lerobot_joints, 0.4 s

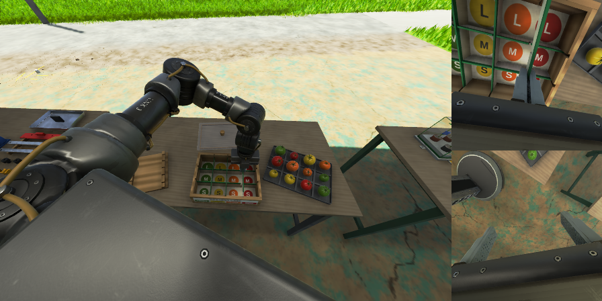R joints 157 33 -141 98 -81 50 -112, 461 -370 549, 0 0 -100, 91 -42 0, 110. L joints 89 16 -111 103 -69 -6 19, 471 121 126, 0 -1 -100, 40 -92 1, 2. Torso joints 850. Base. Head 26 52. Camera 118 33 719, 55 27 -79, 44 -90 0
{"right_j1.pos": 156.9, "right_j2.pos": 33.1, "right_j3.pos": -141.3, "right_j4.pos": 98.1, "right_j5.pos": -81.0, "right_j6.pos": 49.7, "right_j7.pos": -111.7, "right_grip.pos": 100, "left_j1.pos": 88.6, "left_j2.pos": 16.3, "left_j3.pos": -110.9, "left_j4.pos": 103.0, "left_j5.pos": -69.1, "left_j6.pos": -6.1, "left_j7.pos": 19.3, "left_grip.pos": 2, "t1.pos": 850.3, "forward.pos": 0.0, "left.pos": 0.0, "turn_left.pos": 0.0, "pan.pos": 26.2, "tilt.pos": 52.0}

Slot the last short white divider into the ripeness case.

{"right_j1.pos": 156.9, "right_j2.pos": 33.1, "right_j3.pos": -141.3, "right_j4.pos": 98.1, "right_j5.pos": -81.0, "right_j6.pos": 49.7, "right_j7.pos": -111.8, "right_grip.pos": 100, "left_j1.pos": 86.2, "left_j2.pos": 16.0, "left_j3.pos": -111.9, "left_j4.pos": 100.8, "left_j5.pos": -67.7, "left_j6.pos": -7.9, "left_j7.pos": 17.4, "left_grip.pos": 0, "t1.pos": 850.3, "forward.pos": 0.0, "left.pos": 0.0, "turn_left.pos": 0.0, "pan.pos": 26.2, "tilt.pos": 52.0}
